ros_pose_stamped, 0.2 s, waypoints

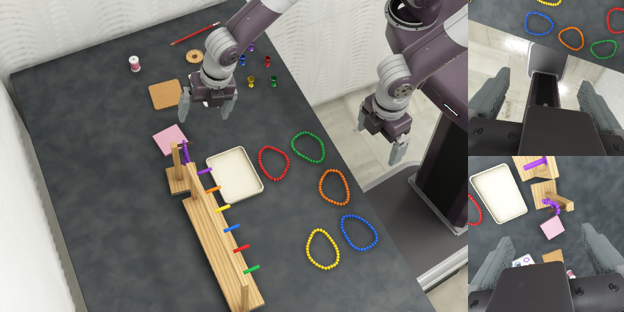R 622 -246 278, 26 -7 -96, 92 -28 27, 94. L 369 72 355, 0 0 -100, 0 -100 0, 94. Camera 1017 590 1579, -26 -46 -85, -85 53 -3
right_pose: {position: {x: 0.6218, y: -0.2457, z: 0.2778}, orientation: {x: 0.797, y: 0.588, z: 0.082, w: 0.107}}
right_gripper: {position: 0.0938}
left_pose: {position: {x: 0.3691, y: 0.0716, z: 0.3546}, orientation: {x: -1.000, y: 0.000, z: 0.001, w: 0.001}}
left_gripper: {position: 0.0940}

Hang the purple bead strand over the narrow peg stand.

finished: true
